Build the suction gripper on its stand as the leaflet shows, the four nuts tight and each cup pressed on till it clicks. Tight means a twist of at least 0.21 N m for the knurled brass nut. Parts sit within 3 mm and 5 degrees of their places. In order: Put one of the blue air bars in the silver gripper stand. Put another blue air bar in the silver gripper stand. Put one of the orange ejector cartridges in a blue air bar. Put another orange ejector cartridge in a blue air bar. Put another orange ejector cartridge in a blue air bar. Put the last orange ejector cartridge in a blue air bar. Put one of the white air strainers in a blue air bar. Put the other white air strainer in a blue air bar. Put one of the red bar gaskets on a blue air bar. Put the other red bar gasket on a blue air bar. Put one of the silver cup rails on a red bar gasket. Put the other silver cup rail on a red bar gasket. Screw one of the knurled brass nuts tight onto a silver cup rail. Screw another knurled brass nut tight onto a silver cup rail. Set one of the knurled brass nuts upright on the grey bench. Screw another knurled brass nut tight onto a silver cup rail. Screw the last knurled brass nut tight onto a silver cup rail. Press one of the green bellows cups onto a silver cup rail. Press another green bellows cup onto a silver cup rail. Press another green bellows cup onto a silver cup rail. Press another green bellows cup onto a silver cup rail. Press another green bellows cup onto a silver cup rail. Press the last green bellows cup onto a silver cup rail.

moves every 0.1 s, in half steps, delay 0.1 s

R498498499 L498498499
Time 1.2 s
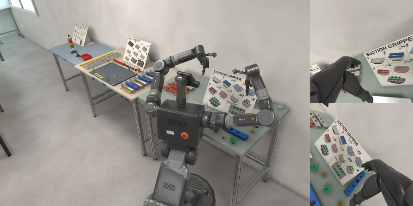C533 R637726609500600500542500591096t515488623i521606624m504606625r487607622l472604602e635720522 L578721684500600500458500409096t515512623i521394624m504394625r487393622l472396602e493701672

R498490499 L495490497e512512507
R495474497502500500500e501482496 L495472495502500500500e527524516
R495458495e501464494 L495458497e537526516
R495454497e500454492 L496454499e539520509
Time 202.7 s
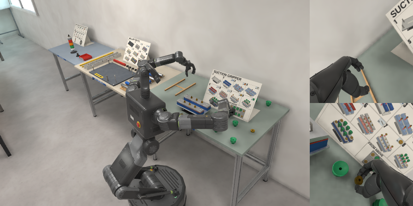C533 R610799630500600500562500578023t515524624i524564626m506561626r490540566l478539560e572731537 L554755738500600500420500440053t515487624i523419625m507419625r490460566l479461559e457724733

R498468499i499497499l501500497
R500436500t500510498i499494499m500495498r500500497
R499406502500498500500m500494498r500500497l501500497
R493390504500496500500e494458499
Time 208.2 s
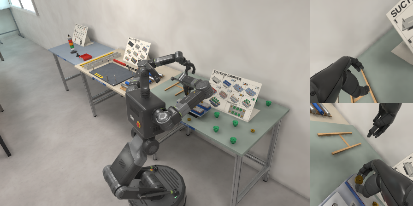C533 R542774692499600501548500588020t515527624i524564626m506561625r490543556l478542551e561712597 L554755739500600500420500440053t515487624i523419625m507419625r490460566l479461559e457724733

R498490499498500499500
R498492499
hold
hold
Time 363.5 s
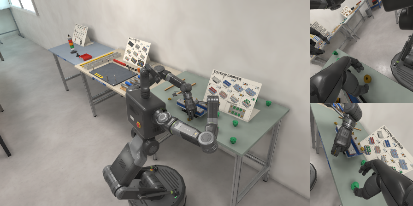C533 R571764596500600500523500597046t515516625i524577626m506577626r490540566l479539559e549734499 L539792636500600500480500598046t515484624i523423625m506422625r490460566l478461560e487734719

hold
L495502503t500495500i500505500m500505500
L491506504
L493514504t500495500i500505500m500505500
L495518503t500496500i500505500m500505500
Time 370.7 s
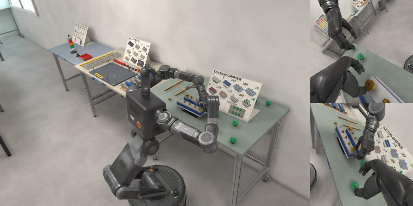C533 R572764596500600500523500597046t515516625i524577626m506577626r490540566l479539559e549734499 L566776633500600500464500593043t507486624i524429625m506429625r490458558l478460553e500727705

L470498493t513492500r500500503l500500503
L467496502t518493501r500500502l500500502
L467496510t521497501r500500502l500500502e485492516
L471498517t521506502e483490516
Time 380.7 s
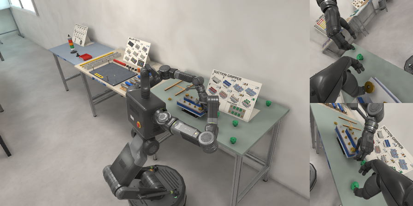C533 R572764596500600500523500597046t515516625i524577626m506577626r490540566l479539559e549734499 L566777632500600500464500593042t504484623i524427625m506427625r490460566l478460559e500728705

L486496477500458500500t516493501e491450496
Re498500500 L491496480500432500500t517498501e484408485
L491492498500422498500t509503501e474386477
L489492515498422499500t499504500e469384466
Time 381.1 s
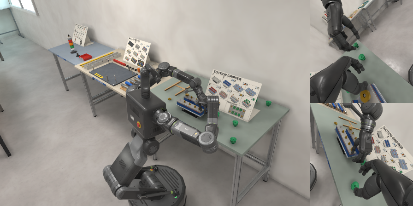C533 R571764596500600500523500597046t515516625i524577626m506577626r490540566l479539559e549734499 L564777628500600501442499581033t517475624i524427625m506427625r490460566l478460559e498718704

L487494524498424500500t496504500e469394458
L488496528498424500500e481428461
L489496529500422500500e495478487
L491498533500418500500t499501500e507504494
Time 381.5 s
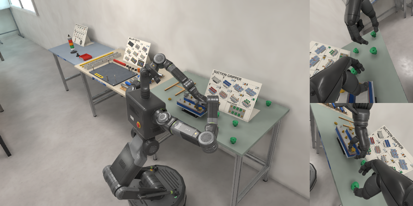C533 R571764596500600500523500597046t515516625i524577626m506577626r490540566l479539559e549734499 L562776632500600500408500539036t516479624i524427625m506427625r490460566l478460559e492697697

L494498534500404500500
L493502530500394500500
L494502518500396500500
L496504507500410500500e539508439
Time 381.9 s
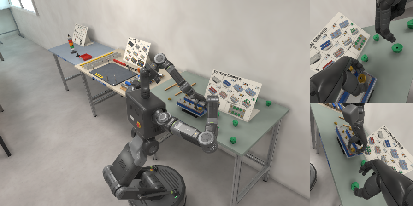C533 R571764596500600500523500597046t515516625i524577626m506577626r490540566l479539559e549734499 L561777639500600500403500474037t515479624i524427625m506427625r490460566l478460559e494696692

L497502503500440500500e533522465
L494502501500470502500e522524489
L497500503
hold
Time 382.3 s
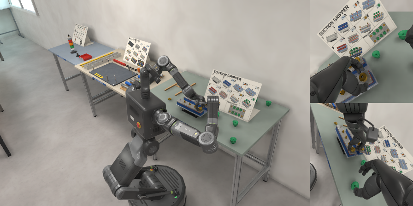C533 R572764596500600500523500597046t515516625i524577626m506577626r490540566l479539559e549734499 L560777639500600500424500435037t515479624i524427625m506427625r490460566l478460559e500699685

hold
hold
hold
Lt500498500i500503500m500502500
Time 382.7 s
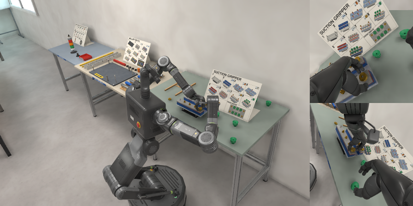C533 R571764596500600500523500597046t515516625i524577626m506577626r490540566l479539559e549734499 L560777640500600500425500434037t515479624i524427625m506427625r490460566l478460559e501699685

Lt500496500i500505500m500505500
Li500505500
Lt500496500i500505500m500505500
Lt500497500i500505500m500505500
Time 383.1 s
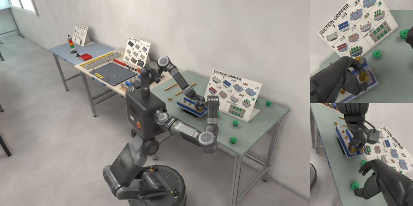C533 R571764596500600500523500597046t515516625i524577626m506577626r490540566l479539559e549734499 L560777640500600500425500434029t515476624i524432625m506432625r490460566l478460559e501699685

Lt500497500i500505500m500505500
Lt499497500i500500499m500499500
Lt499496501i500499500m500499500
Lt500495499i499505499m500504499
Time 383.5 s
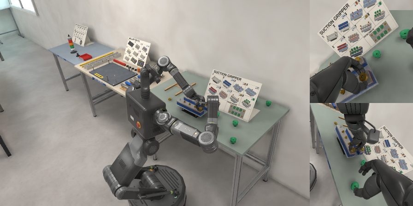C533 R572764596500600500523500597046t515516625i524577626m506577626r490540566l479539559e549734499 L560777640500600500425500434024t515473624i524434625m506434625r490460566l478460559e501699685

Lt502483495i498513497m500511496r500499498l501500498
Lt503472488i497519494m499517493r500500497
Lt504468486i497520493m499518492l501500497
L496498499500504500500t504468486i497520493r500500497
L496498501500530500500m500517493r500500497l500500498
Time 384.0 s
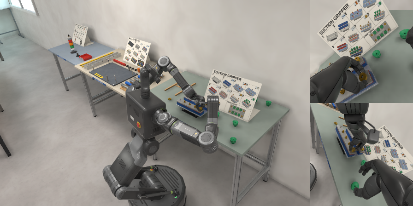C533 R572764596500600500523500597046t515516625i524577626m506577626r490540566l479539559e549734499 L560778640500600500425500434019t515470624i523436625m505436625r490460563l479460557e501699685

L496498501500560500500l500500498
L496498501500576498500r500500497l500500498
L496498501500578500500e470516563
L498498500500578500500t502469486r500499497l500499498
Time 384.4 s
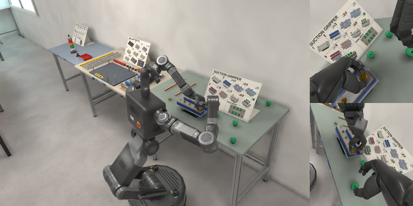C533 R571764596500600500523500597046t515516625i524577626m506577626r490540566l479539559e549734499 L560778640500600501407500464019t516470624i523436626m506436625r490460560l479460555e497701694

L498498499500578500500
L496498499498576500500e475530551
L496498501498578500500r499499498l500499498
L496498501500576500500
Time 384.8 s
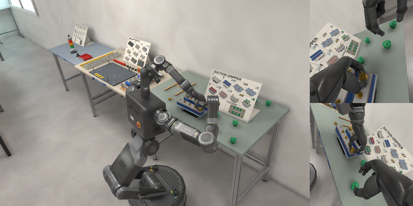C533 R572764596500600500523500597046t515516625i524577626m506577626r490540566l479539559e549734499 L560778640500600501402500518019t516470624i523436626m506436625r490459558l479459553e491706706

L496498501500576500500
L496498501500576500500r500498499
L496498501500578500500
L496498501500578500500
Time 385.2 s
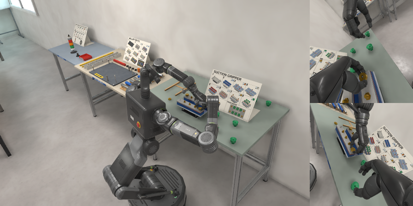C533 R572764596500600500523500597046t515516625i524577626m506577626r490540566l479539559e549734499 L560778640500600500425500566019t516470624i523437626m506436625r490458556l478459551e490717713

L496498501500580500500e530562487
L496498501500580500500
L496498501500578500500
L496498501500578500500
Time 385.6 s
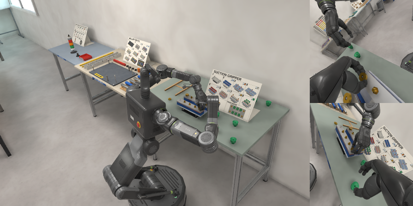C533 R572764596500600500523500597046t515516625i524577626m506577626r490540566l479539559e549734499 L560778639500600500472500596019t516471624i523437626m506437625r490457556l478459551e495730711

L494498501500578500500e546516444
L494498501501578498500
L496498501501580498500
L496498501502580500500
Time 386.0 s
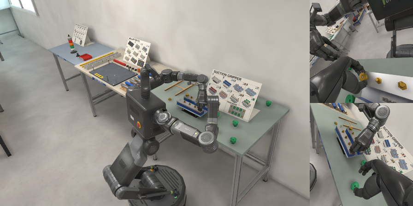C533 R572764596500600500523500597046t515516625i524577626m506577626r490540566l479539559e549734499 L560778639500600500527500596019t516471624i523437626m506437625r490457556l478459551e504735701

L496498501502576500500t501468486
L494498501502550500500e526490446
hold
L495498503502504500500
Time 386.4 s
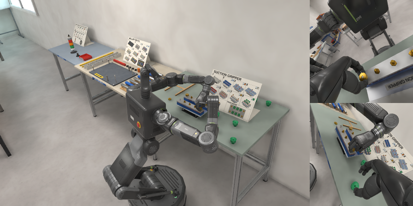C533 R572764596500600500523500597046t515516625i524577626m506577626r490540566l479539559e549734499 L560778639500600499569500572019t518471624i523437626m506438625r490457556l478459551e511736687

Lt498467486i498518493m500514493
L497498503500502500500
L497498503500512500500e505490485
L495498503502524500500
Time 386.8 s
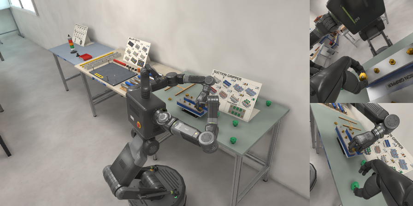C533 R571764596500600500523500597046t515516625i524577626m506577626r490540566l479539559e549734499 L560778639500600499571500571019t518471624i523437625m506438625r490457556l478459551e512735686

L496498501502532500500t497467486e512484462
L497498503502536500500
L497498503502536500500
L497498503502534500500
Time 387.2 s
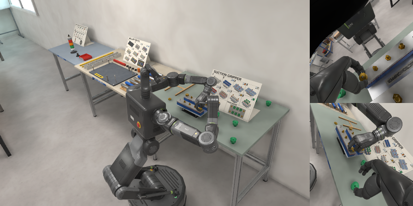C533 R572764596500600500523500597046t515516625i524577626m506577626r490540566l479539559e549734499 L560778639500600500583500555019t518471624i523438625m506438625r490457556l478459551e514732680

L496498501500522500500t496467486
hold
hold
L496498501500510500500t495467486i499517494e503490485
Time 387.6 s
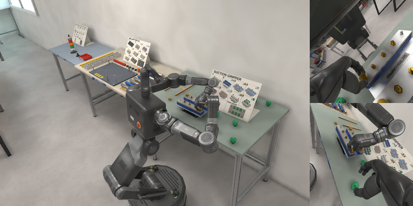C533 R571764596500600500523500597046t515516625i524577626m506577626r490540566l479539559e549734499 L560778639500600500591500542019t518471624i523438625m506438625r490457556l478459551e515732676

L496498501502516500500e503484479
L496498501502512500500
hold
Lt494467486i497515495
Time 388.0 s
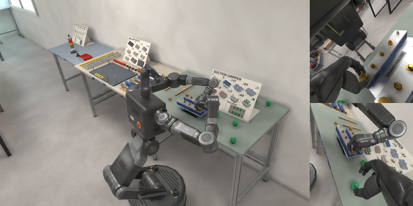C533 R572764596500600500523500597046t515516625i524577626m506577626r490540566l479539559e549734499 L560778639500600501593500536018t518471624i525439625m506438625r490457556l478459551e515730674

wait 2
L496494501t496483494i498508497m500507497
L496492501t501500500i500500499m500501500
L496490501t500501500i500499500m500499500
L496488501t500501500i500499500m500499500e499490494
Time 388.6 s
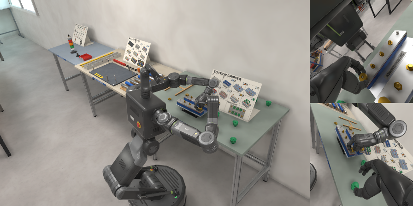C533 R572764596500600500523500597046t515516625i524577626m506577626r490540566l479539559e549734499 L560777639500600500594500535021t519473624i525437625m506437625r490457556l478459551e515730674

L496488501t499501499i500498500m500498499e500484492
L496490501t499502500i500497500m500498500
L498484500t498508500i500490500m500492500r500502504l500500502
R497496503 L497476505t498511500i499487500m500488500r500501504l500501503e498480492
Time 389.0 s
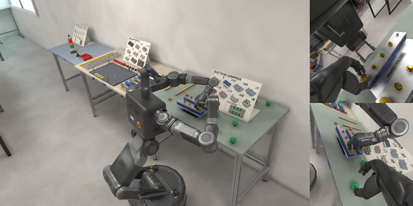C533 R571764596500600500523500597046t515516625i524577626m506577626r490540566l479539559e549734499 L560775639500600501594500535025t518475624i525435625m506434625r490457556l478459551e515728673

R486482520 L496464519500496498500t498508500r500502507l501502506e495464503
R473472543500498500500 L493458541500488498500t498504500m500494500r500500504e488464526
R455478577500496500500 L491462576498464500500r500500504l500500503e479486567
R440494603500492500500 L491470607498440500500r500500502l500500502e465508605
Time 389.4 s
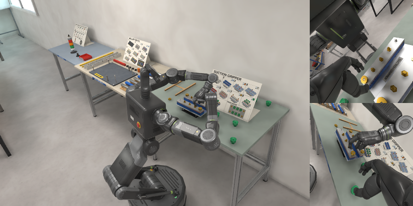C533 R568761602500600500522500597046t515516625i524577626m506577626r490540566l479539559e552731502 L560768645500600500591499541046t516484624i524423625m506423625r490459562l479461557e513722676

R432506619500490500500 L491480619498424500500r500500502l500500502e454508616
R429508624500490500500 L492480615500418500500
R426510621500488500500 L490482605500416500500r500501501
R427510618502488500500 L491484599500418500500r500501501l500500501
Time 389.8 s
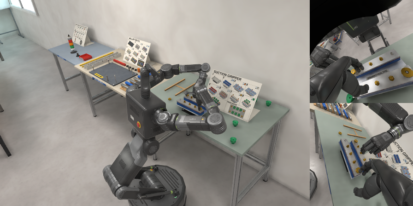C533 R555762626500600499515501599046t515516625i524577626m506577626r490540566l479539559e565722522 L559764669500600500557500582047t515484624i524423625m506423625r490459565l478460559e504722698

R429510618502488500500e532470641 L492484596500418500500e424492580
R430512620502486500500e520472643 L492484595500416500500r500500501e419484573
R430512622502486500500e508480646 L491484593500416500500e415484566
R428510622502486500500e496488645 L491484593500416498500
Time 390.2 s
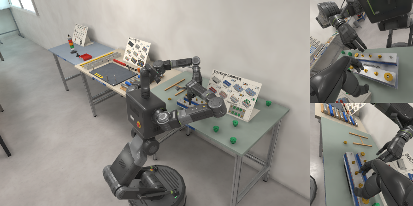C533 R540765651500600499506501600046t515516625i524577626m506577626r490540566l479539559e572715551 L558761689500600500500500600047t515484624i524423625m506423625r490460566l478460559e488721716

R428510622502486500500e484496641 L492486595500416498500
R430510622502486500500e472502640 L492486596500416500500
R432510621502486500500e464510632 L495482598500416500500
R432510619502486500500e454514624 L495482598500418500500
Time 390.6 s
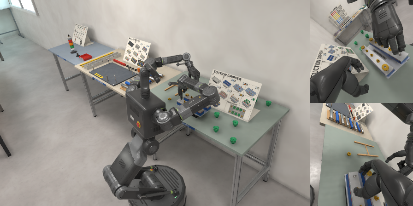C533 R525768677500600499495501600046t515516625i524577626m506577626r490540566l479539559e569713581 L556759709500600500443500582047t515484624i524423625m506423625r490459566l478460559e471718726

R432512619502488501500e444518620 L492484605500420500500
R434512619504488501500 L493480607502424500500
R438530611504488499500e437556608 L494482596502438500500
R446552599502490500500e438574595 L495486575502454500500
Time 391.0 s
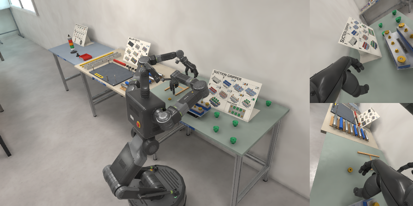C533 R511771702499600499486500599046t515516625i524577626m506577626r490540566l479539559e557717607 L555756731500600499408500539047t515484624i524423625m506423625r490459566l478460559e459715730

R465572568502492500500e454574566 L500492541500474500500
R482580535502494500500e477580534 L501494512
R496572509e495572514 L501498496
R502554500502498500500e499560506
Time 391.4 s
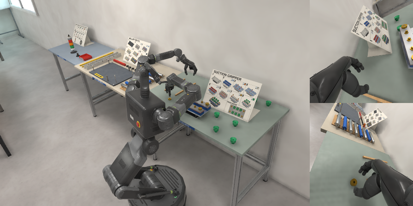C533 R503786714499600499480501598046t515516625i524577626m506577626r490540566l479539559e548732621 L555755739500600499403501524047t515484624i524423625m506423625r490459566l478460559e457713730

R503530497e500540502
R501512498502500500500e499526502
Re498512500
hold
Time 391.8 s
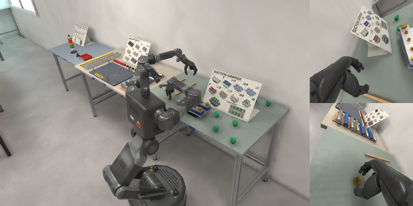C533 R504792715500600500480500598046t515516625i524577626m506577626r490540566l479539559e548741622 L555755739500600499403501524047t515484624i524423625m506423625r490459566l478460559e457714730

hold
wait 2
R500496498
L501496494
L500496492
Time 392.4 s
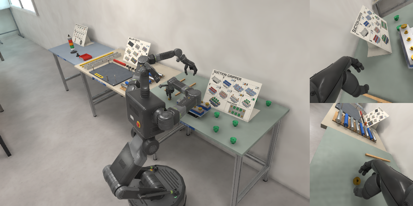C533 R504792715500600500480500598046t515516625i524577626m506577626r490540566l479539559e548741622 L555755739500600499403501524047t515484624i524423625m506423625r490459566l478460559e457713730

hold
L499498496
hold
Rt500501500i500498500m500498500
R500508500t500504500i500495500m500494500
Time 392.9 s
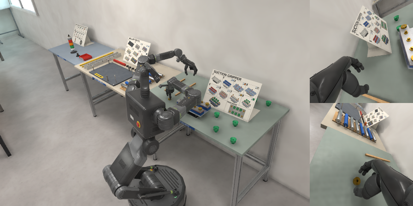C533 R504792715500600500480500598046t515516625i524577626m506577626r490540566l479539559e548741622 L555755739500600499403501524047t515484624i524423625m506423625r490459566l478460559e457713730

R502520501t500505500i500495500
R502528501t500505500i500494500m500494500
R502526500500500498500t500505500i500494500m500494500
R500518498t500505500i500494500m500494500
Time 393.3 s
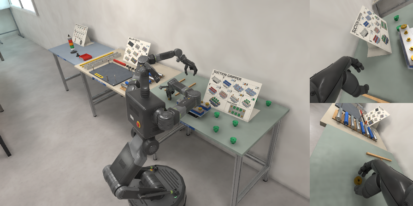C533 R505796715500600500480500598035t516521625i524571626m506571626r490540566l479539559e548744622 L555755739500600499403501524047t515484624i524423625m506423625r490459566l478460559e457713730

R500508498t499506500i500494500m500494500
R499502496t499506500i500494500m501494500
Rt500506500i500494500m501494500
Rt500503499i500498499m500499499
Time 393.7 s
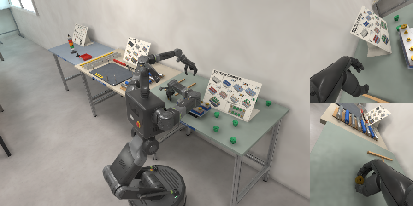C533 R505798715500600500480500598023t515526625i524564626m506564626r490540566l479539559e547745622 L555755739500600499403501524047t515484624i524423625m506423625r490459566l478460559e457713730

Rt501508498i499498499m500497498r500500499l500500499
Rt501512496i499496498m499496497r500500497l500500497
R500498498m500495498l501500497
Rt501511497i499494498m500494498r500500497
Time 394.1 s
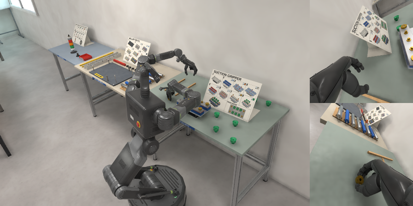C533 R505799715500600500480500598022t515527624i524564625m506564625r490540564l479539558e547745622 L555755739500600499403501524047t515484624i524423625m506423625r490459566l478460559e457713730

Rm500494498r500500497l501501497
R499496496
R504474491i499494499r500500497
R510446483r500500497l500500498
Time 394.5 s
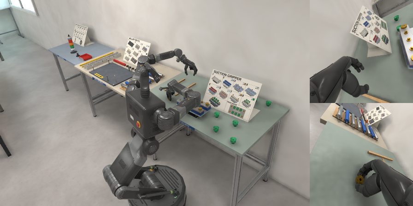C533 R505798715500600500480500598021t515527624i524564625m506564625r490540561l479540555e547745622 L555755739500600499403501524047t515484624i524423625m506423625r490459566l478460559e457713730

R524428463500498500500
R537426440500494500500e550462451
R550428424500490500500r500501498l500501498e559464437
R553430420500488502500e556470431
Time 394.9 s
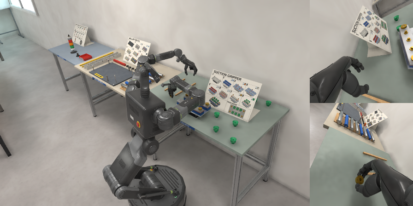C533 R511785707501600500477500597021t515527624i524564626m506564625r490540559l479540553e554739616 L555755739500600499403501524047t515484624i524423625m506423625r490459566l478460559e457713730

R553434420498486500500e550476426
R553434420498486500500r499501499l500501499e545476423
R553442420498488500500
R553448421500488500500
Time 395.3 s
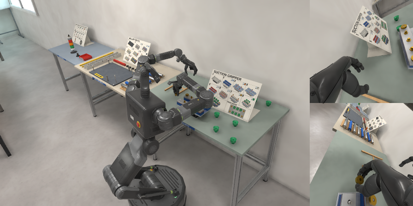C533 R522771691500600501469500595021t515527624i524564626m506564625r490541557l478541551e565733601 L555755739500600499403501524047t515484624i524423625m506423625r490459566l478460559e457713730

R539480439r500502499
R525510459498496500500
R509524479
R502518493498498500500
